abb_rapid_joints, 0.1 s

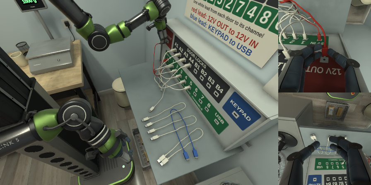R joints -11 -51 140 -42 -72 -75, 251 -258 167, 37 8 -93, -20 98 0, 23, tips 0 -21 145, 12 19 146, -12 20 147. L joints 2 21 91 -35 -95 -100, 632 293 213, 20 -8 -98, 8 99 -7, 11, tips 0 15 145, 12 -14 146, -12 -13 146. Torso joints 822. Base. Camera 267 -428 657, 16 62 -76, 95 -30 -5
T_ROB_R: MoveAbsJ [-11.3,-50.8,139.8,-42.1,-72.2,-75.1], vmax, fine, tool0;
T_ROB_R: g_MoveTo 23.4;
T_ROB_R: Set_thumb [0.0,-20.7,145.4];
T_ROB_R: Set_index [11.5,19.4,146.0];
T_ROB_R: Set_middle [-11.5,20.2,146.7];
T_ROB_L: MoveAbsJ [2.4,20.7,90.8,-34.6,-94.5,-100.1], vmax, fine, tool0;
T_ROB_L: g_MoveTo 11.1;
T_ROB_L: Set_thumb [0.0,14.7,144.8];
T_ROB_L: Set_index [11.5,-14.3,145.9];
T_ROB_L: Set_middle [-11.5,-12.7,146.2];
Set_torso [822.0];
Set_base [0.0,0.0,0.0];

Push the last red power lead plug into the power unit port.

T_ROB_R: g_MoveTo 23.3;
T_ROB_R: Set_thumb [0.0,-20.1,145.5];
T_ROB_R: Set_index [11.5,19.5,146.0];
T_ROB_R: Set_middle [-11.5,20.1,146.8];
T_ROB_L: MoveAbsJ [1.8,20.9,90.2,-35.8,-92.8,-100.6], vmax, fine, tool0;
T_ROB_L: g_MoveTo 0.0;
T_ROB_L: Set_thumb [0.0,5.2,141.4];
T_ROB_L: Set_index [11.5,-5.7,142.8];
T_ROB_L: Set_middle [-11.5,-2.7,142.2];
Set_base [-0.1,0.0,0.0];
